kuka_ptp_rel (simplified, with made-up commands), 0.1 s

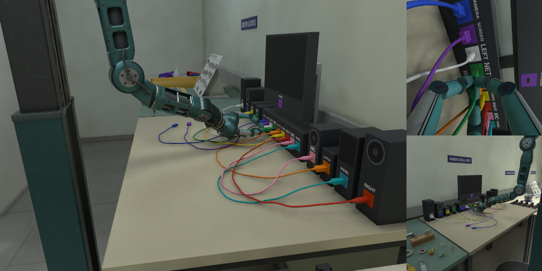R joints -8 -3 72 42 -24 7, 550 57 898, 97 -11 -20, 7 -70 71, 2, tips 0 -11 154, 7 4 152, -7 4 152. Torso joints 825. Base. Camera 84 -891 1210, 25 92 -30, 96 -27 -3

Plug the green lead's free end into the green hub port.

PTP_REL {A1 0.17, A2 0.10, A3 -0.09, A4 0.19, A5 -0.11, A6 -0.27}
GRIP(0.3)
